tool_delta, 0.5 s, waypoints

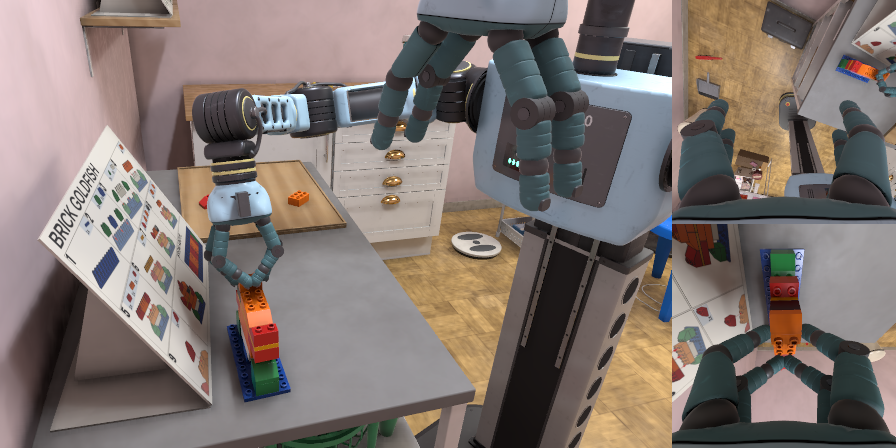R -104 378 578, 15 94 -30, 94 -4 35, 25, tips 19 -18 129, 19 23 131, -19 5 126, -19 -5 126. L 96 105 330, 0 100 0, -61 0 79, 112, tips 19 66 131, 19 -66 131, -19 -66 131, -19 66 131. Base. Camera 511, 2 45 89, 100 -4 0

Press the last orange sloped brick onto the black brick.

R498501492500500500514t500491501i500509500m500513502r500487502 L500500500500500500500 B500500500
